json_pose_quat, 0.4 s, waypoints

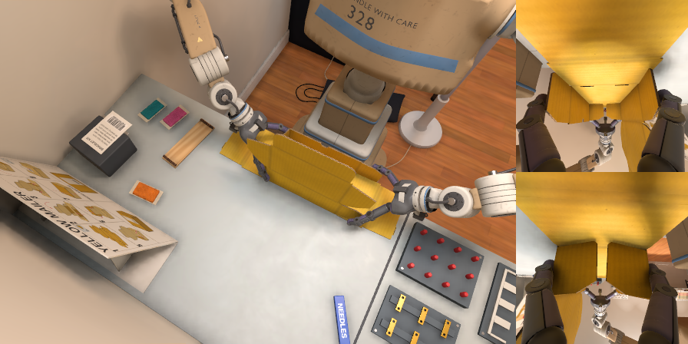R 385 -104 34, -2 72 -69, -100 -3 0, 126, tips 0 -78 144, 0 76 145. L 372 141 36, 2 -71 -70, 100 3 0, 126, tips 0 88 138, 0 -87 139. Base. Camera 784 57 873, -35 -20 -91, -51 86 1
{"right": {"position": [0.385, -0.104, 0.034], "rotation": [0.273, -0.661, 0.640, 0.281], "gripper": 0.126, "thumb": [0.000, -0.078, 0.144], "index": [0.000, 0.076, 0.145]}, "left": {"position": [0.372, 0.141, 0.036], "rotation": [0.275, 0.642, 0.663, -0.268], "gripper": 0.126, "thumb": [0.000, 0.088, 0.138], "index": [0.000, -0.087, 0.139]}, "base": [0.000, 0.000, 0.000]}

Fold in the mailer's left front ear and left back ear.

{"right": {"position": [0.385, -0.104, 0.032], "rotation": [0.268, -0.664, 0.641, 0.276], "gripper": 0.122, "thumb": [0.000, -0.070, 0.147], "index": [0.000, 0.062, 0.150]}, "left": {"position": [0.373, 0.144, 0.038], "rotation": [0.271, 0.639, 0.669, -0.265], "thumb": [0.000, 0.089, 0.138], "index": [0.000, -0.072, 0.146]}, "base": [0.000, -0.001, 0.000]}
